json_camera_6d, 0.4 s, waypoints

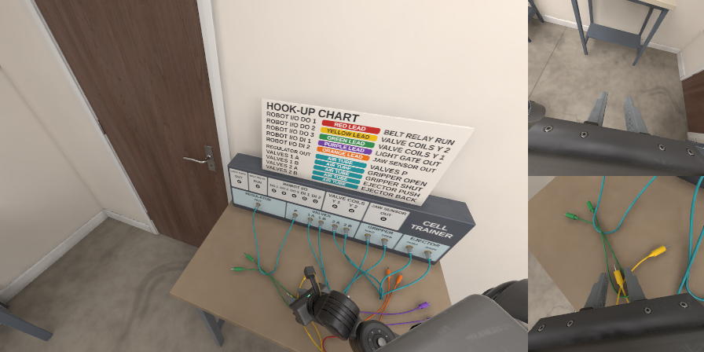R 99 375 664, -32 31 89, 83 -36 43, 30. L -625 611 181, -63 40 66, 37 -60 71, 30. Base. Head -21 40. Camera 1626, 0 -77 -64
{"right": {"position": [0.099, 0.375, 0.664], "rotation": [-0.453, -0.880, 0.139, 0.830, -0.360, 0.426], "gripper": 0.030}, "left": {"position": [-0.625, 0.611, 0.181], "rotation": [-0.679, -0.697, -0.230, 0.372, -0.596, 0.711], "gripper": 0.030}, "base": [0.000, 0.000, 0.000], "head": [-0.371, 0.698]}

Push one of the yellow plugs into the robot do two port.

{"right": {"position": [0.099, 0.401, 0.689], "rotation": [-0.452, -0.886, -0.105, 0.735, -0.436, 0.519], "gripper": 0.020}, "left": {"position": [-0.624, 0.612, 0.180], "rotation": [-0.679, -0.698, -0.230, 0.372, -0.597, 0.711], "gripper": 0.030}, "base": [0.000, 0.000, 0.000], "head": [-0.371, 0.698]}
